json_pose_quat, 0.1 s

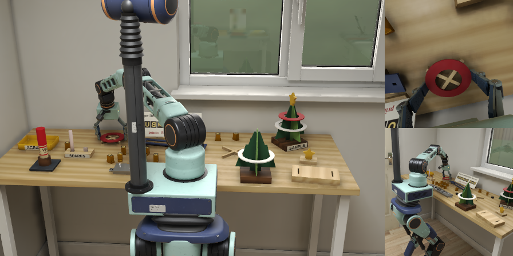R 652 406 816, 24 0 -97, -2 100 0, 115. Base. Camera -1332 -130 1658, 93 7 -37, 7 -100 -1
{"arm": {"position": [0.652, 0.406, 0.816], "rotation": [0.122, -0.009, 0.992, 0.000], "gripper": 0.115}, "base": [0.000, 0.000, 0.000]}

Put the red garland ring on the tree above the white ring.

{"arm": {"position": [0.652, 0.405, 0.816], "rotation": [0.123, -0.009, 0.992, -0.001], "gripper": 0.109}}
